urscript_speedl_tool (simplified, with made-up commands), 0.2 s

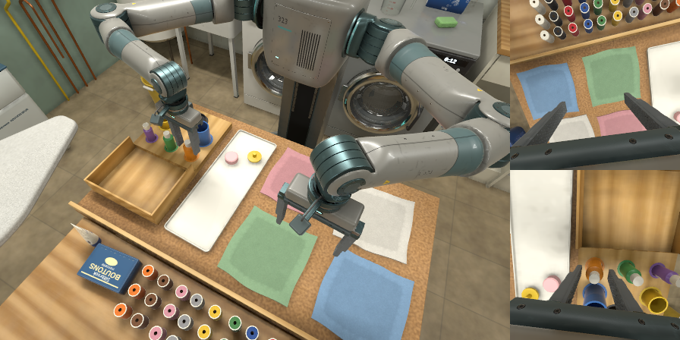R -206 702 574, 0 100 0, -85 0 53, 58. L 128 581 231, 0 100 0, -85 0 53, 128. Base. Camera 1585, 1 82 57, 100 -2 0

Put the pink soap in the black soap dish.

right: speedl(in_tool([-0.027, -0.039, -0.157, 0.00, 0.00, 0.00]), a=5)
right: rq_move(140)
left: speedl(in_tool([0.000, 0.000, 0.000, 0.00, 0.00, 0.00]), a=5)
left: rq_move(0)
set_base([0.000, 0.000, 0.00])
